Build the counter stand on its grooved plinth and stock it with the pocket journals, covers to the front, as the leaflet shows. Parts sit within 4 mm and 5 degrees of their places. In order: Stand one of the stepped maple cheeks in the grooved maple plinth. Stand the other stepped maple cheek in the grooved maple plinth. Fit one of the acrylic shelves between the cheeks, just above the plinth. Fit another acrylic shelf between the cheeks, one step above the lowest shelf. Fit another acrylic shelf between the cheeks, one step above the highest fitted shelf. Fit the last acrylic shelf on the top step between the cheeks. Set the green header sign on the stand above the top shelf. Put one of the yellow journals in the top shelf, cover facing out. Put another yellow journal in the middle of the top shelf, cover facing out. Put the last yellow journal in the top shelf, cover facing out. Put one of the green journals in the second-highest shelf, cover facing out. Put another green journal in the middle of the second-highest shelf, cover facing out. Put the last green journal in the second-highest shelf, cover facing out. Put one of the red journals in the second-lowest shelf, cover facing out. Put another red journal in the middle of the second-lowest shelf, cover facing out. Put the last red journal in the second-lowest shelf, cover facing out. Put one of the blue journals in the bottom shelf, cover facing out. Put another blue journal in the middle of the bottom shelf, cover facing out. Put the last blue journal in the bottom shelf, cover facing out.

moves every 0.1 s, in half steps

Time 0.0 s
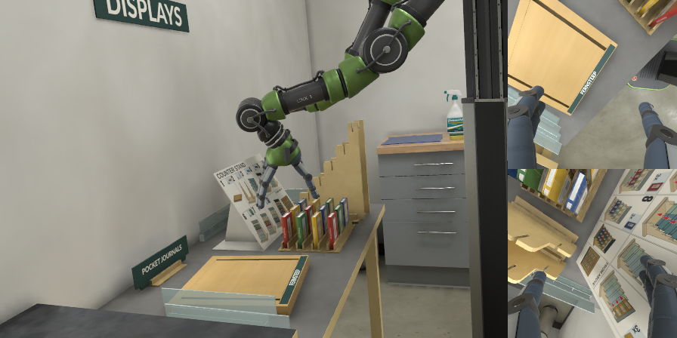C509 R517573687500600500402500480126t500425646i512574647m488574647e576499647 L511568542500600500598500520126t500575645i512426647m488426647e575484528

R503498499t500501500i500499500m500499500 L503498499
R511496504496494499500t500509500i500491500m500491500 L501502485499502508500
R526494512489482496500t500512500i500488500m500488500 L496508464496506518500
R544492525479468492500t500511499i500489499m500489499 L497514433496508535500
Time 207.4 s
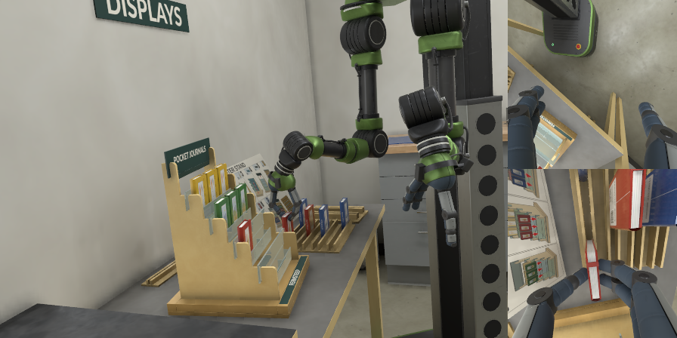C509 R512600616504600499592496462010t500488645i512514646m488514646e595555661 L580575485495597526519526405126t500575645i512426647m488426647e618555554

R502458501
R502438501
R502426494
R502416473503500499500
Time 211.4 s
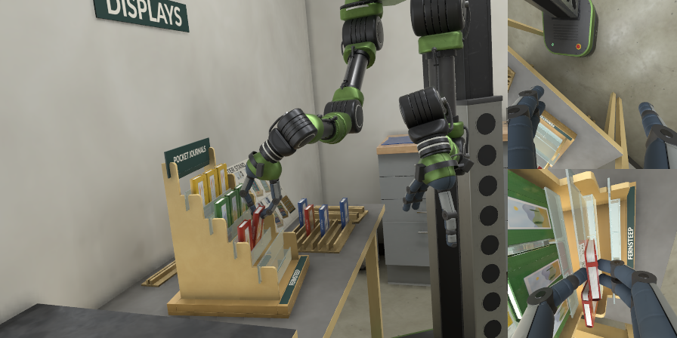C509 R491574538478597511593524473010t500487645i512514646m488514646e562525602 L580575484495597526519526405126t500575645i512426647m488426647e618555554

R481512523492496504500
R479514518
R483518511
R492516505
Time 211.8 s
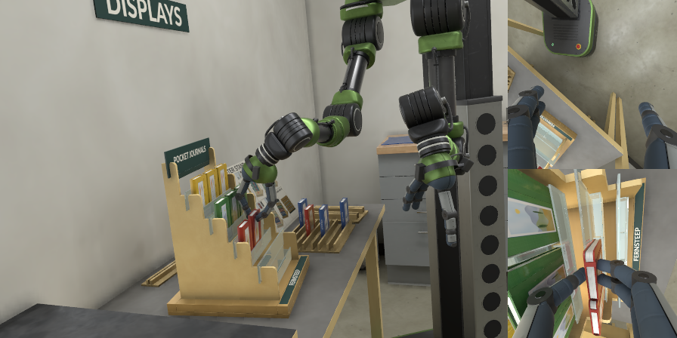C509 R488576540477597508594524474010t500487645i512513646m488514646e562527605 L580575485495597526519526405126t500575645i512426647m488426647e618555554

R497510503499500502500
hold
hold
hold
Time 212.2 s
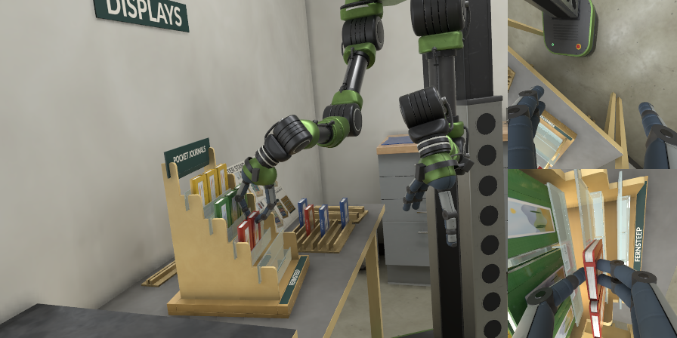C509 R488577540477597508593524474010t500487645i512513646m488513645e562527605 L580575485495597526519526405126t500575645i512426647m488426647e618555554

hold
Rt500508497i500495498m500496499
R501498503t500503499i500498500m500499500
R501496503t500499500i500501500m500501500
R501490503t500498500i500502500m500502500
R504472501t500497500i500504500m500503500
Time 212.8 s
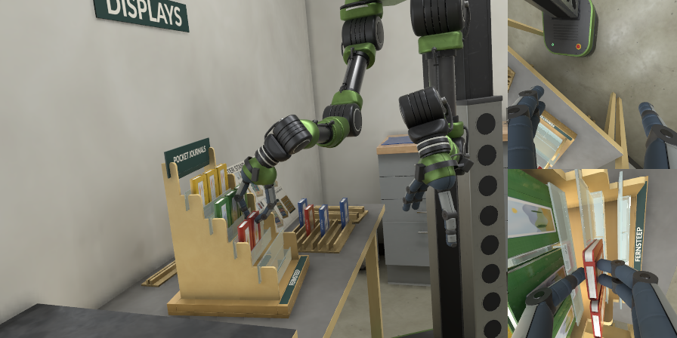C509 R487577540477597508593524474013t500484646i512515646m488515646e562528605 L580575485495597526519526405126t500575645i512426647m488426647e618555554

R509454505t500496500i500504500m500504500
R525452531t500491499i500508500m500508500
R542460560i500506501m500506501
R557478594t500495500i500505501m500505501
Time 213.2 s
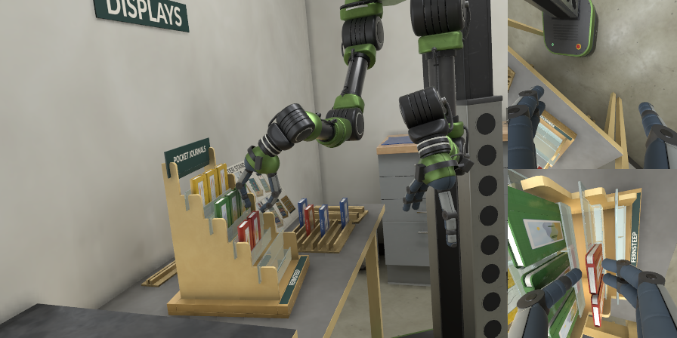C509 R490570543477597508593524474028t500477645i512521646m488521646e564531608 L580575484495597526519526405126t500575645i512426647m488426647e618555554

R567494614
R572506627
R573514631501500498500
R573518631
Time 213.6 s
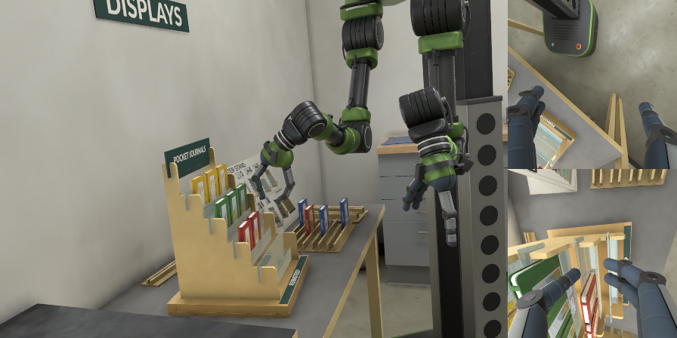C509 R502571564477597507593524474032t500475646i512524647m488523647e573544624 L580575485495597526519526405126t500575645i512426647m488426647e618555554

R570522633499500497500
R568526632497500497500
R566528633496502494500
R563530634493504491500
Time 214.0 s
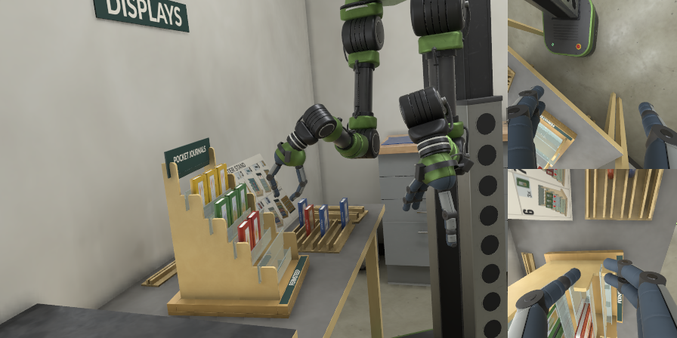C509 R513575585479598505594522473032t500475646i512524647m488524647e584552643 L580575485495597526519526405126t500575645i512426647m488426647e618555554

R559530635492508486500
R559528635491510484500
R557526634494512483500
R557528634496512482500
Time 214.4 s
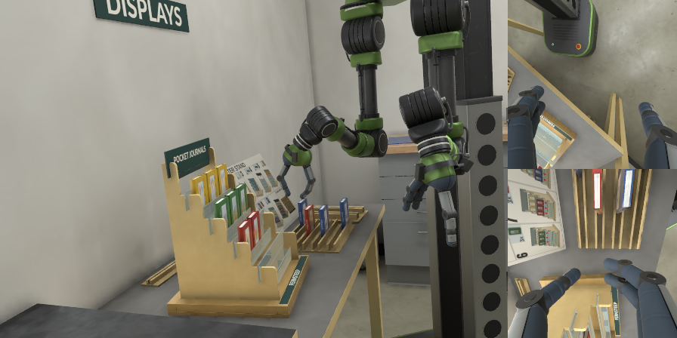C509 R521580606487599501594513468032t500475646i512524647m488524647e595555661 L580575485495597526519526405126t500575645i512426647m488426647e618555554

R555532633496510482500
R550540629497508480500
R545546619497508480500
R536552592496506482500
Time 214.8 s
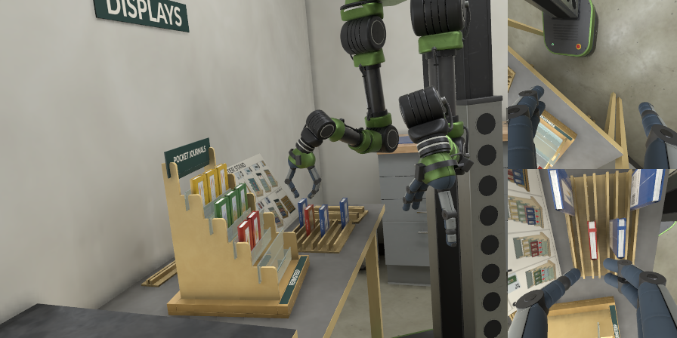C509 R529586626498600499593501463032t500475646i512524647m488524647e608553673 L580575485495597526519526405126t500575645i512426647m488426647e618555554

R524550562497504486500
R513536533
R507520515
hold
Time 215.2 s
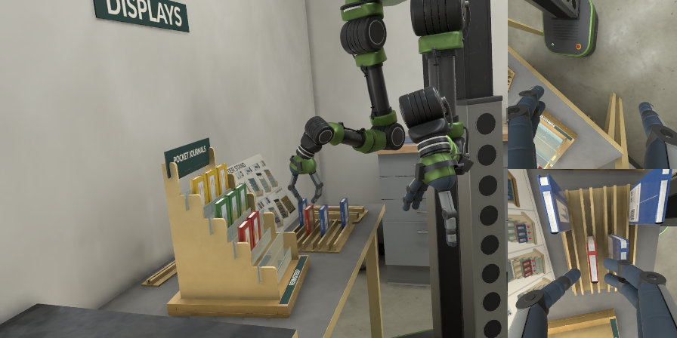C509 R531592631503600498592496462032t500475646i512524647m488524647e614552675 L580575485495597526519526405126t500575645i512426647m488426647e618555554

hold
hold
hold
R504520501501500498500t500505500i500495500m500495500
R504538501
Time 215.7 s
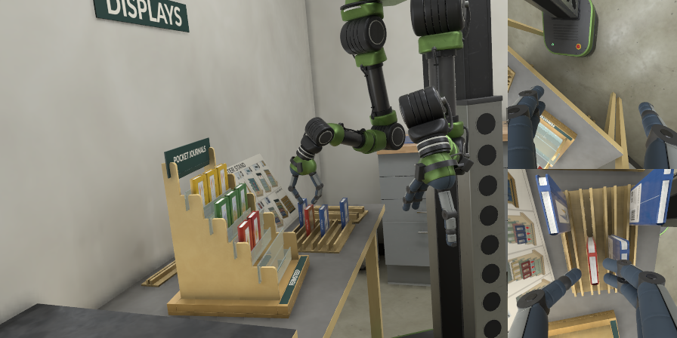C509 R532593631504600499592496462027t500477646i512521647m488521647e615552675 L580575485495597526519526405126t500575645i512426647m488426647e618555554

R504548501t500505500i500495500m500495500
R504544501t500505500i500494500m500495500
R504530501t500505500i500495500m500495500
R502516501t500505500i500494500m500495500
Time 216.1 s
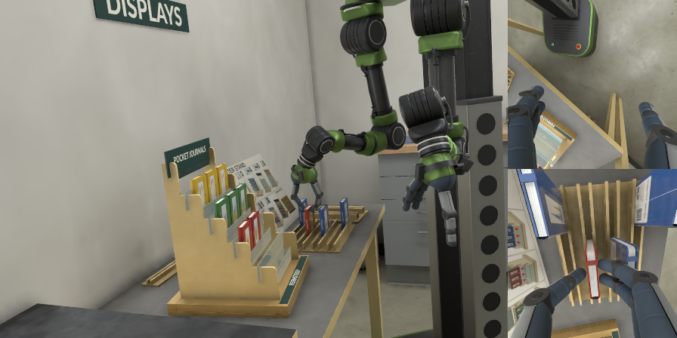C509 R532600632504600499592496462015t500483646i512515647m488516647e615552676 L580575485495597526519526405126t500575645i512426647m488426647e618555554

Rt500506500i500494500m500495500
Rt500506500i500494500m500495500
Rt500502499i500498499m500498499
Rt500506497i500495497m500495498
Rt500510495i500492496m500492497
R502498501t500511495i500491496m500492497
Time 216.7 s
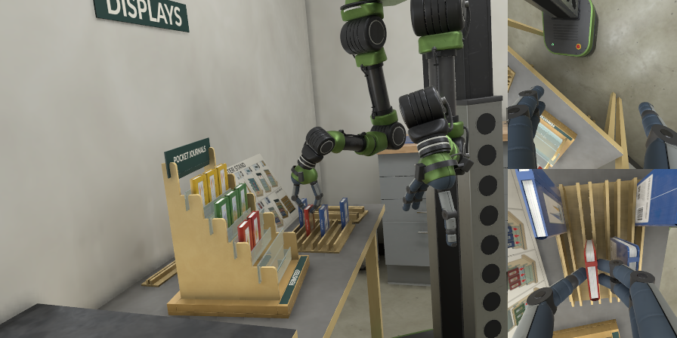C509 R532600631504600499592496462010t500486646i512513647m488513647e615552676 L580575485495597526519526405126t500575645i512426647m488426647e618555554

R502480501
R502460501
R500438500
R498426493502500501500
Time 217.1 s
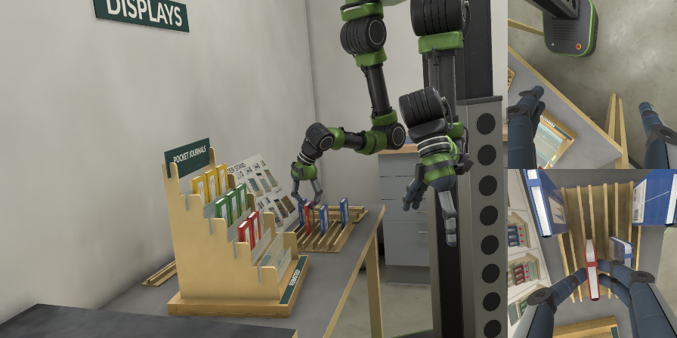C509 R532596631504600498592496462009t500487645i512513647m488513647e615552676 L580575485495597526519526405126t500575645i512426647m488426647e618555554

R493424467505498504500
R488426436507496505500
R480430405508496507500
R476434387509494510500
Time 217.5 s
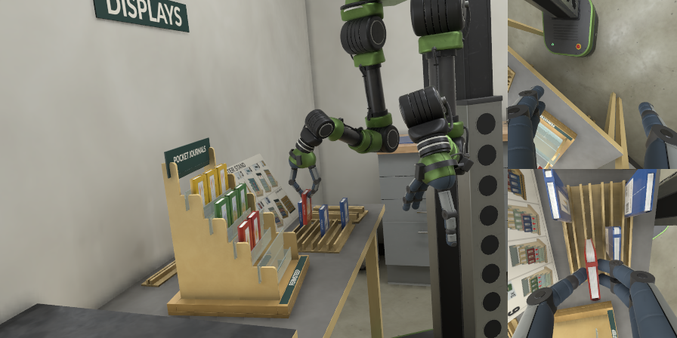C509 R530584624501600502593499463009t500487645i512513647m488513647e607554671 L580575485495597525519526405126t500575645i512426647m488426647e618555554

R471440376509494510500
R471442372507494509500
R469444371503494510500
R469446371501494509500
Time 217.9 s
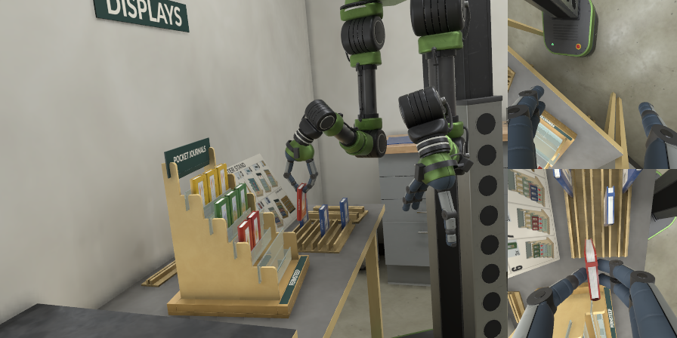C509 R526576606497600506594505466009t500487645i512513647m488513647e592555657 L580575485495597525519526405126t500575645i512426647m488426647e618555554

R469446371499496508500
R469448371
R468448373500498504500
R464450374504498506500m500491496
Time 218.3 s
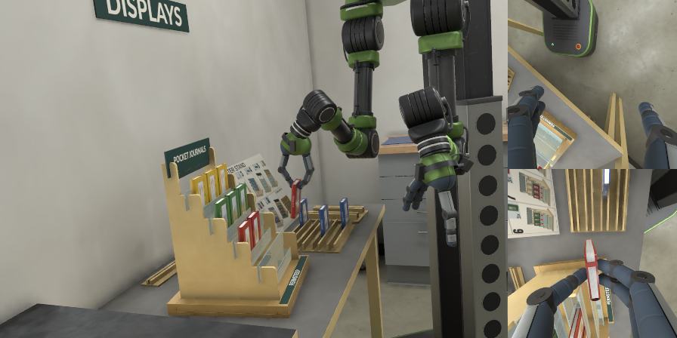C509 R520568586493600506594509468009t500487645i512513647m488513647e582551640 L580575485495597526519526405126t500575645i512426647m488426647e618555554

R457452373507498509500
R450458377508496512500
R438472385510496514500
R430486402509494516500
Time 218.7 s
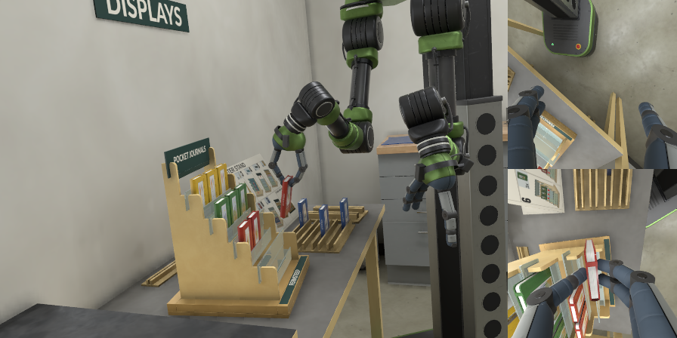C509 R512561563487598511594516470009t500487645i512513647m488513646e574543621 L580575484495597526519526405126t500575645i512426647m488426647e618555554

R433506433505494515500
R445518465504496512500
R464520489
hold
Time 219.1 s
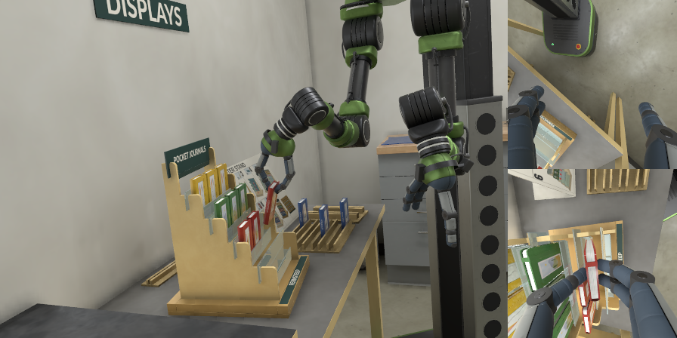C509 R503562555481597514594523473009t500487645i512513647m488513646e570537614 L580575484495597526519526405126t500575645i512426647m488426647e618555554

hold
hold
hold
R488514508
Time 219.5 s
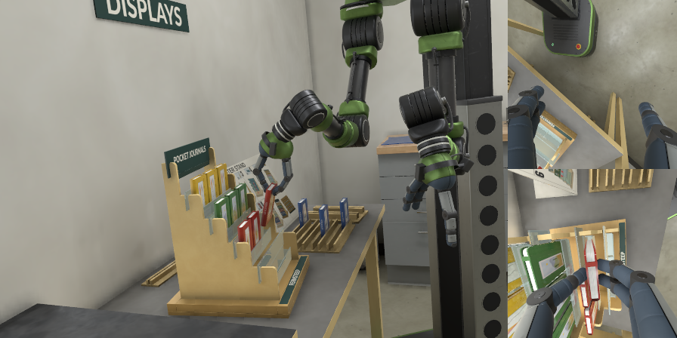C509 R501563554480597514593524473009t500487645i512513647m488513646e570537614 L580575485495597526519526405126t500575645i512426647m488426647e618555554

R477528515
R477540517
R485542512
R493534506
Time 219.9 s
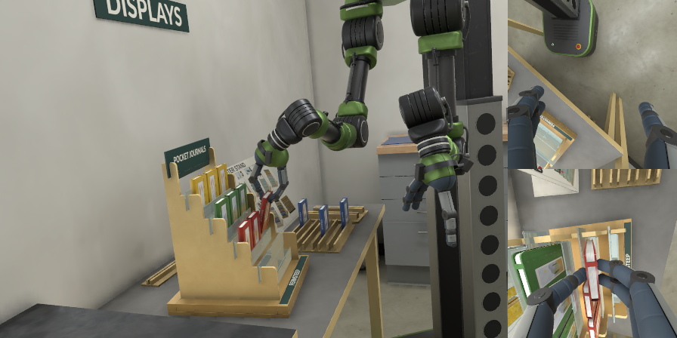C509 R498569556480597514593524473009t500487645i512513646m488513646e569538616 L580575485495597526519526405126t500575645i512426647m488426647e618555554

R497522501500498500500
R499512497
R500506496
R501508498496500500500
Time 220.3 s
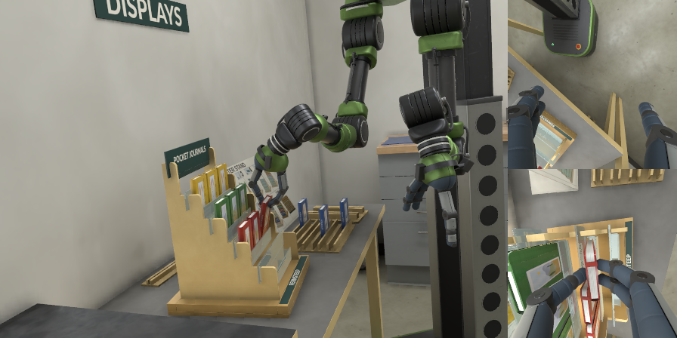C509 R497572555480597514594523474009t500487645i512513646m488513646e569538616 L580575484495597526519526405126t500575645i512426647m488426647e618555554

R500512506493498502500
R494514517490498505500
R487514523488496504500
R481514523
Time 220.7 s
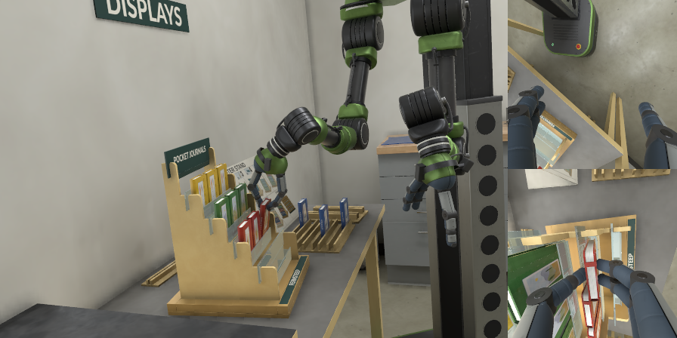C509 R496574557478597509594523474009t500486645i512512646m488512646e570540619 L580575485495597526519526405126t500575645i512426647m488426647e618555554

R480516518495498502500
R484516509
R492516505
Ri500493498m500493498
